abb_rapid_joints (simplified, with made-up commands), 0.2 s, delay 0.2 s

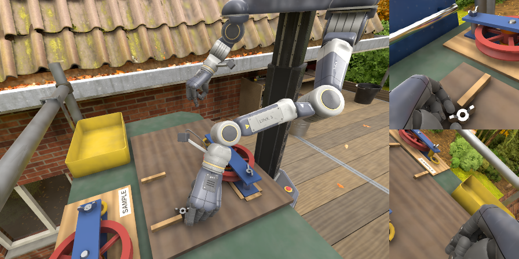R joints 64 35 -92 136 2 -102 53, 396 -184 953, 13 -2 -99, 96 -24 13, 0, tips 21 45 80, 17 48 124, 6 44 75, -10 40 67, -23 39 60. L joints 2 56 -55 38 11 -49 89, 731 62 818, 25 -34 -91, -80 -60 1, 6, tips 17 -32 106, 18 -62 108, 7 -43 74, -10 -40 66, -21 -39 59. Torso joints 586. Base. Camera 929 291 1266, -62 -58 -52, -66 75 -5
T_ROB_R: MoveAbsJ [64.2,34.6,-91.7,135.5,1.5,-102.4,52.7], v10, fine, tool0;
T_ROB_R: g_MoveTo 0.0;
T_ROB_R: Set_thumb [21.1,44.5,80.4];
T_ROB_R: Set_index [17.2,47.8,124.2];
T_ROB_R: Set_middle [6.0,43.7,74.7];
T_ROB_R: Set_ring [-10.1,40.3,66.6];
T_ROB_R: Set_little [-22.5,38.9,60.2];
T_ROB_L: MoveAbsJ [1.5,56.3,-54.9,37.9,10.9,-49.3,89.1], v10, fine, tool0;
T_ROB_L: g_MoveTo 6.4;
T_ROB_L: Set_thumb [17.4,-31.5,106.0];
T_ROB_L: Set_index [18.0,-62.4,107.5];
T_ROB_L: Set_middle [6.6,-43.4,74.0];
T_ROB_L: Set_ring [-10.1,-40.5,65.9];
T_ROB_L: Set_little [-21.3,-38.9,59.5];
Set_torso [585.9];
Set_base [0.0,0.0,0.0];

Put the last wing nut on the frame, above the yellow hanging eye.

T_ROB_R: Set_thumb [21.9,44.6,80.7];
T_ROB_R: Set_index [17.1,47.1,124.3];
T_ROB_R: Set_middle [5.9,43.1,75.3];
T_ROB_R: Set_ring [-10.1,40.3,66.5];
T_ROB_R: Set_little [-22.5,38.9,60.1];
T_ROB_L: g_MoveTo 0.0;
T_ROB_L: Set_thumb [17.4,-36.5,106.0];
T_ROB_L: Set_index [18.2,-54.0,107.7];
T_ROB_L: Set_middle [6.5,-43.4,73.7];
T_ROB_L: Set_ring [-10.2,-40.5,65.8];
T_ROB_L: Set_little [-21.0,-39.0,59.5];
Set_base [-0.1,0.1,0.0];
